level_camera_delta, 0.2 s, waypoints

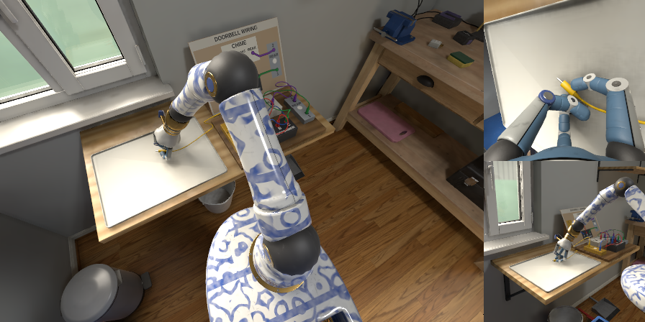R -322 682 498, -54 84 1, 84 54 -2, 28, tips 0 28 103, 17 10 133, -16 9 133. Base. Camera 1538, 0 84 55, 100 0 0

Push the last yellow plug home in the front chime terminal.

R499505500500500500499t500500498i500500500m500500500 B500500500
